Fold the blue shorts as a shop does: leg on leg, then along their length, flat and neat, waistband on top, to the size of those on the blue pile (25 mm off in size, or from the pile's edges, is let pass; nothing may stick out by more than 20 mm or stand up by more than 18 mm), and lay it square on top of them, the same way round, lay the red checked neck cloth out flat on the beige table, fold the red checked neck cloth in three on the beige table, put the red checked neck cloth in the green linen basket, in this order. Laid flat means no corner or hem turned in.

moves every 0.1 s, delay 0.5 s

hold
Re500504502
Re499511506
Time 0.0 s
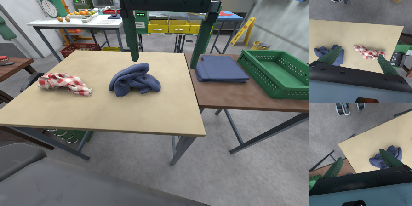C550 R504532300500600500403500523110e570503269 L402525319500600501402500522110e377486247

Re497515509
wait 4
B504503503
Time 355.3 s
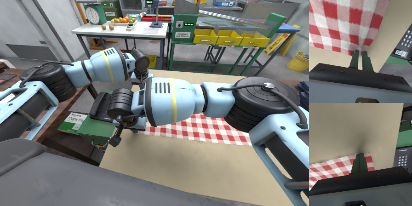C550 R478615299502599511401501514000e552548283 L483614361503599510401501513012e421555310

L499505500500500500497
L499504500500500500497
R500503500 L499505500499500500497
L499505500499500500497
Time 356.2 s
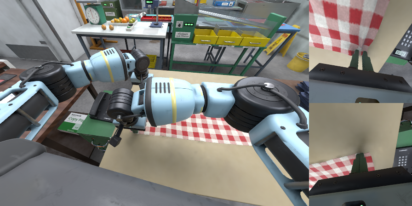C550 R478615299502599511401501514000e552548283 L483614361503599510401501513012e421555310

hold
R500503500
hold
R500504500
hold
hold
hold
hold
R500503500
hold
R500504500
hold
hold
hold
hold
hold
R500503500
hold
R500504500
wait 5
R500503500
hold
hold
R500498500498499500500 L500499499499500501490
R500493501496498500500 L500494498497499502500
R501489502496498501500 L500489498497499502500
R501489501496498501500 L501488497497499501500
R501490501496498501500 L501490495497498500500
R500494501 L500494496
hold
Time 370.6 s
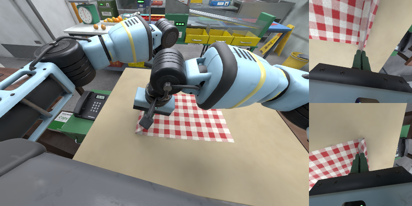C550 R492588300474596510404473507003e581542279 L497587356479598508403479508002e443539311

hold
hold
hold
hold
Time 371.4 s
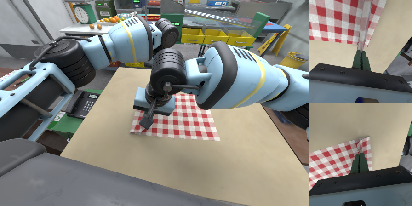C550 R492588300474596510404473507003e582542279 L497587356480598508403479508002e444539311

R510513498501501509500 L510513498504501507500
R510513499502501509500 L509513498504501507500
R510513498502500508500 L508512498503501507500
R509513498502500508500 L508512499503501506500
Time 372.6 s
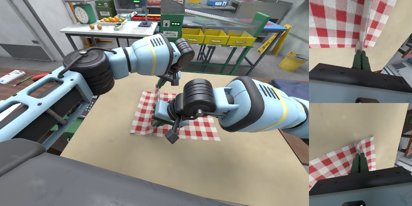C550 R500599298452586515413450507003e600557270 L504598355462591517409460508002e458544308

hold
hold
hold
hold
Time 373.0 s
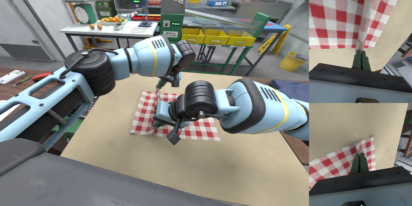C550 R500599298452586515413450507003e601557270 L504598355462591518409460508002e458544308

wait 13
R495492500500500497500 L495492500499499498500
R490485501499500495500 L489485500498499496500
R486482501499500493500 L486482501498499496500
R486483501499500493500 L486484501498499496500
R486484501499500493500 L486484501498499495500
R486486501499500494500 L485485501498499495500
R485487501499500494500 L484487502497500495500e478492502
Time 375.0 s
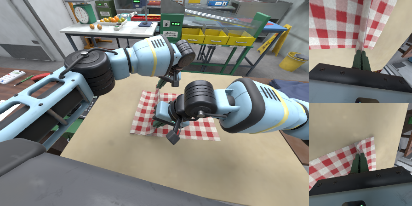C550 R499596298454587515412453507003e597554272 L503595355463592517408462507002e454543309

R484488502498500494500 L483488502497500495500e476492501
R483489502498499494500 L482488502498499495500
R483489502498499494500 L482489502498499494500
R483490502498500495500 L481490503497500494500
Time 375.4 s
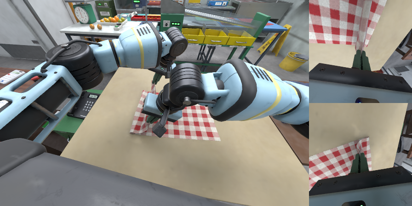C550 R493589299463592514408462507003e587546278 L497588355470594514405469507002e445540311

R483491502498500495500 L481492503497500495500
R489495502 L488495502
L496499501500500499500
R501500500 L501500500
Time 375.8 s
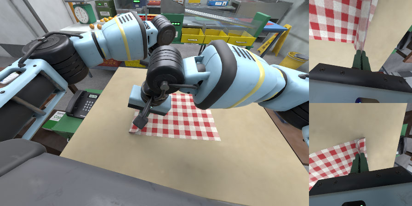C550 R486584300471595511405470508003e575540281 L489583356477597510403476508002e435537311

hold
hold
hold
hold
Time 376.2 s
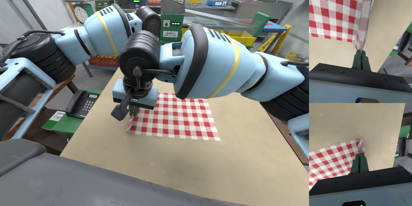C550 R480581301477597508403476508003e568537282 L483580357483598507402483508002e429537311

hold
hold
hold
hold
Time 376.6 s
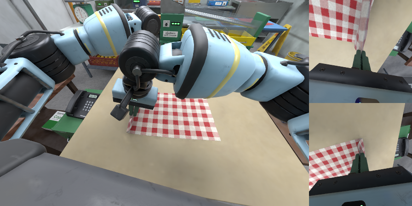C550 R480581301476597509403476508003e568537282 L483580357483598508402483508002e429537311

hold
hold
R504505499501500501500 L504505499501500501500
R509510499501500503500 L509510499502500503500
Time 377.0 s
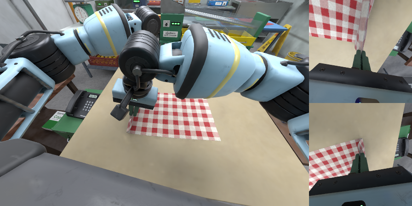C550 R480581301476597509403476508003e568537282 L483580357483598508402483508002e429537311

R512513498501500505500 L512513499502500505500
R512512499501500505500 L512513499502501505500
R511513498502500505500e521509495 L511513499503501505500
R510512499502500505500 L511512498503500504500
R511512499501500505500 L511512499503500504500
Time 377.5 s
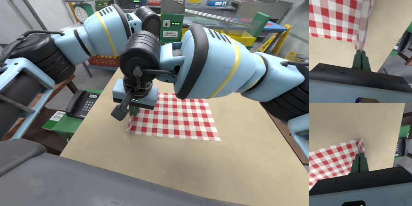C550 R481582300475596509404475508003e571539282 L484581357482598509402481508002e431538311

R511513499501500506500 L511513498502501505500
R511512499501500507500 L511512499502501505500
R510512499501501506500 L510512499502501505500
R510512499501501506500 L511512499503501505500
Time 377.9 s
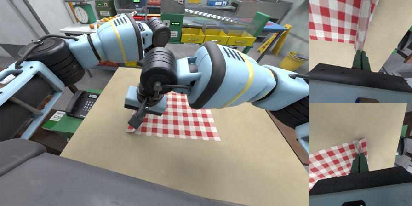C550 R486588300468594512406467507003e580544280 L489587357475596512404474508002e438540311

R510512499502500507500 L511512499503500505500
R511512499502500507500 L511512499503500505500
R510512499501500506500 L510512499502501505500
R510512499501500505500 L510512499502501505500
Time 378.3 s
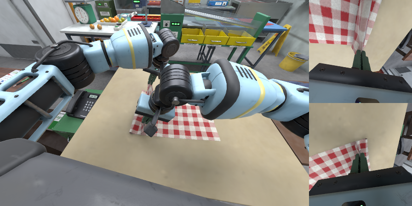C550 R491594299460591513409459507003e589551276 L494593356469594515406467508002e445542311

R510512499501500505500 L511512499503501505500
R510513499500500506500 L511512498503501505500
R510512499500500506500 L510512499503501505500
R510512500501500505500 L510512499503502505500
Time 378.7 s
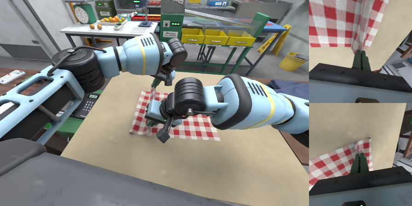C550 R495599299452586516413450506003e597558272 L499598355462590519409460507002e452545309

R510512500501500505500 L511512499503502505500
R510513499501500505500 L511513498502501504500
R509512499501500505500 L510512499502501504500
R505507500 L506507499502501503500
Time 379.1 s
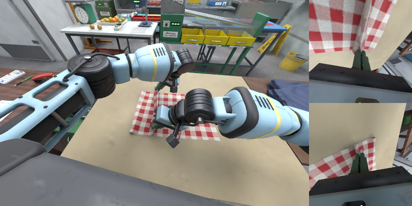C550 R500604298445582516418443506003e604563266 L503603355455586523412453507002e461548307

hold
R500500500
hold
hold
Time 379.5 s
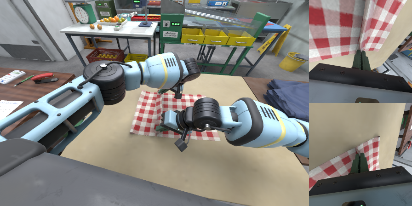C550 R504610298439577517422438505003e610568260 L507609354450582527416447506002e469552304

R500500500
R500500500500500500523 L500500500500500500524
R500499500 L500499500
R501497500 L501498500
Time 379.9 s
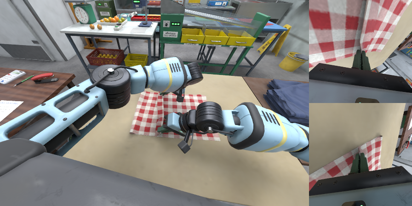C550 R505611298438576518423436505003e610569259 L508610354449581528417445506002e470552303

R502497500 L501497500
R502497499 L502497499
R501497499 L501497499
R501498500 L501498499
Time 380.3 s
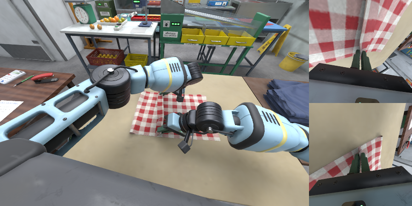C550 R505611298438576518423436505021e610569259 L508610354449581528417445506021e470552303

L500499500
hold
hold
hold
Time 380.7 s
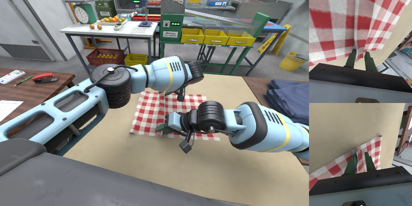C550 R506610297438576518423436505026e611568259 L509609354449581528417445506026e470552303

hold
L499500500
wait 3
R508493499499500496500 L509494499498499497500
R515487498498500491500 L517488498497498494500e512490495
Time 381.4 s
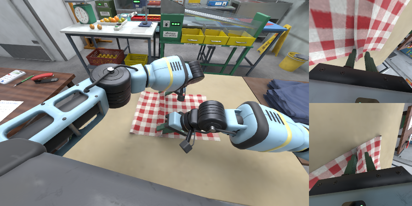C550 R506609298438576518423436505026e611568259 L509608354449581528417445506026e470551303

R514485498498500489500e499475509 L516485498496498492500
R509488498498500488500 L510486499496499491500
R503489499497500488500 L503488501496499490500
R500490500497500487500 L500490501496499489500
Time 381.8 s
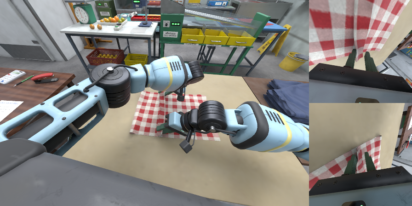C550 R507608297440578517422438505026e611567259 L510607354450582527416447506026e471551303

R497490501497499487500 L497491500496499489500
R494491501497499487500 L494491500496499489500
R489492501497500488500 L489492502496499489500
R487493501497500488500 L486494502496499490500
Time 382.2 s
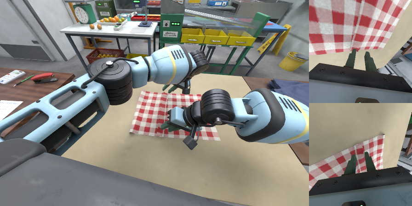C550 R511602297454587514412452507026e609557264 L515601353461589521409458507026e470546303

R490495501 L490496501497499494500
L496499500
R501500500500500500500
hold
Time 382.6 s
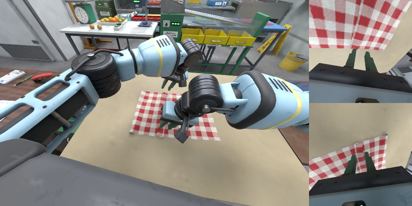C550 R509598297470595510405470508026e599549272 L512597354475596516404474508026e459545308

R498501500500500499481 L499501501500500499480
R491504500499500496500 L498503503498501497500
R484507500499501493500 L496506504496502495500
R483510500498501491500 L495510504495502493500
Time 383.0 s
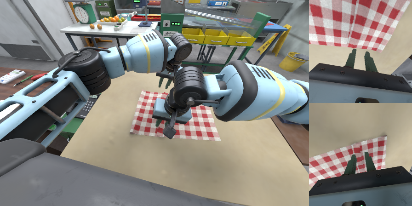C550 R506597297477597508403476509026e593546275 L510596354481597513402480508026e453545309

R485512499498502490500 L496512503495502492500
R489513500497502490500 L497514503495501492500
R493515500497501491500 L498516502495502492500
R496518501497501492500 L498518502495502492500
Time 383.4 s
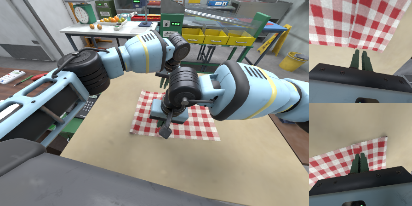C550 R503599297482598507402481509003e587545277 L509597355485598511402484509003e452546310

R498520500497501493500 L499520500496501493500
R499520500498501495500 L500520500498500495500
R500519500 L500519500e498507500
R500512500 L501511500
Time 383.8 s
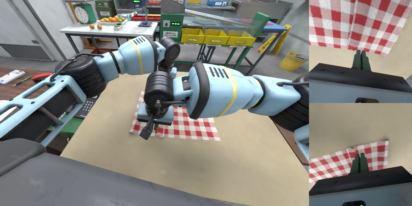C550 R498604297496600503401496512003e575545281 L508603356496600503401496513003e447551310

hold
hold
hold
R500500500 L499501500
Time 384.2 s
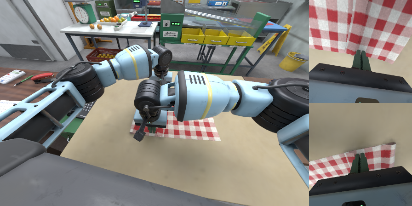C550 R497613297504600500401504513003e570549282 L507612356504600500401504514003e444556310

R500501500 L500502500
L500502500
R500502500 L500502500
hold
L500502500
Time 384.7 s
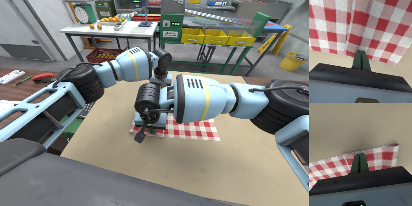C550 R497614297504600500401504513003e570549282 L507613356504600500401504514003e444556310

hold
hold
R501501500499500500540 L500502500499500500540
R506501499499500500540 L503501499499501501540
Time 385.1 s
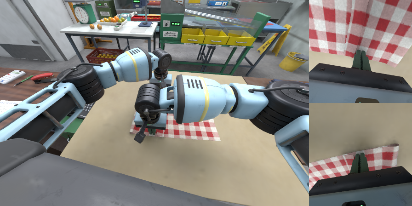C550 R497614297504600500401504513003e570550282 L507613356504600500401504514003e444556310

R511501499499501500540 L506501499499501501540
R513501499499501500540 L508501499500500500540
R514501498500500500540 L507501500500499500540
R514501498500500500530 L507501499500500500530
R513501498 L507501499
R510501499 L506502500
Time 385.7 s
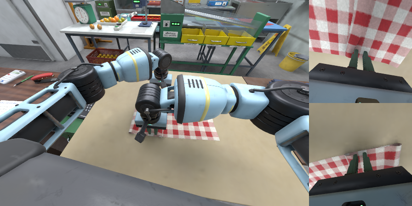C550 R499614297504600499401504513030e572550282 L508613356503600499401503514029e446556310

R507501499 L504501500
hold
L501502500
hold
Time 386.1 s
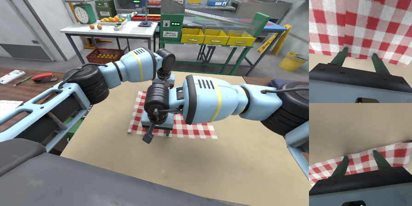C550 R505614296503600499401503514081e578550280 L511613356503600499401503514081e449556310

hold
R499487501500497500500 L500486500500497500500
R496473501501494501500 L497471500500494500500
R488468502 L488466500501495500500
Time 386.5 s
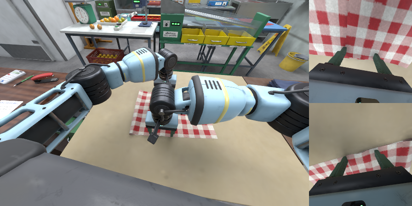C550 R507614296503600499401503514081e580549280 L513613356502600499401503514081e451556309

R479473503500498501500 L478472500500498501500
R472480505 L469480502
R467485506500500501500 L464485503500500501500e466491503
R466492506 L463492502
R467496506 L464496502
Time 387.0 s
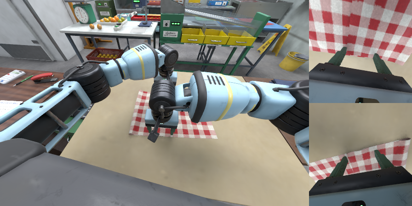C550 R505607296502600500400502509081e578545280 L512605355502600500400502509081e447552310

R467498506 L464498503
R468499506 L465499503
R479500504 L477500501
hold
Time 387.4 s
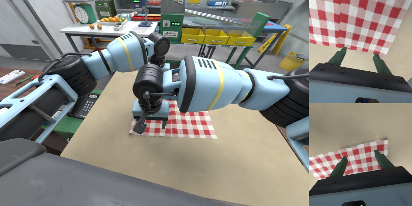C550 R493599298501600500400501508081e566542283 L498597356501600500400501508081e434548311

hold
hold
hold
Re501505500
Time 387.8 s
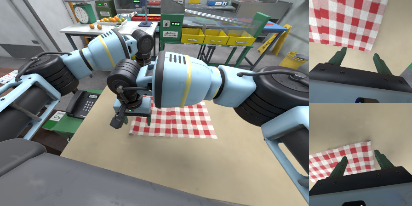C550 R480598301501600500400501508081e553542283 L483597357501600500400501508081e422549310

Re501513500
R500500500500500500460e499517500 L500500500500500500460
R497503500500500499460e494513500 L496504502500500500460
R491508500500499499460e489509499 L489508503500499499460
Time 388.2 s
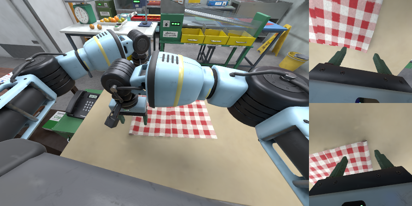C550 R479598301501600500400501508081e553542283 L483597357501600500400501508081e422549311

R488511499500498499464e485506499 L485512503499498498463
R489513499500499498500 L486513503
R492515499500499498500 L489516503500499499500
R494514500500499499500 L493515502500499498500
